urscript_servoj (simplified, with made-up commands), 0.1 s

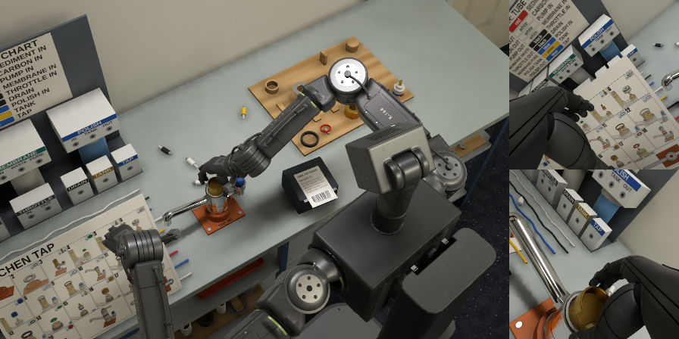R joints 101 7 -111 100 58 -59 98, 495 111 136, -3 13 -99, 98 21 0, 57, tips 12 4 104, 20 74 105, 5 74 105, -8 34 55, -18 33 49. L joints -67 80 94 125 86 -81 25, 394 410 301, 0 0 -100, -100 0 0, 81, tips 13 10 103, 18 -89 104, 3 -90 105, -11 -90 102, -24 -88 86. Torso joints 702. Base. Camera -263 628 1597, 42 -36 -83, -65 -76 1
right: servoj([1.7709, 0.1141, -1.9458, 1.7395, 1.0058, -1.0336, 1.7149])
right: rq_move(74)
right: set_thumb([0.012, 0.004, 0.104])
right: set_index([0.020, 0.074, 0.105])
right: set_middle([0.005, 0.074, 0.105])
right: set_ring([-0.008, 0.034, 0.055])
right: set_little([-0.018, 0.033, 0.049])
left: servoj([-1.1698, 1.4016, 1.6404, 2.1746, 1.5072, -1.4057, 0.4405])
left: rq_move(0)
left: set_thumb([0.013, 0.010, 0.103])
left: set_index([0.018, -0.089, 0.104])
left: set_middle([0.003, -0.090, 0.105])
left: set_ring([-0.011, -0.090, 0.102])
left: set_little([-0.024, -0.088, 0.086])
set_torso([0.702])
set_base([0.000, 0.000, 0.0000])

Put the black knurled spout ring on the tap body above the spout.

right: servoj([1.7978, 0.1246, -1.9245, 1.7512, 1.0410, -1.0471, 1.6950])
right: rq_move(73)
right: set_thumb([0.013, 0.004, 0.105])
right: set_index([0.020, 0.073, 0.105])
right: set_little([-0.018, 0.033, 0.050])
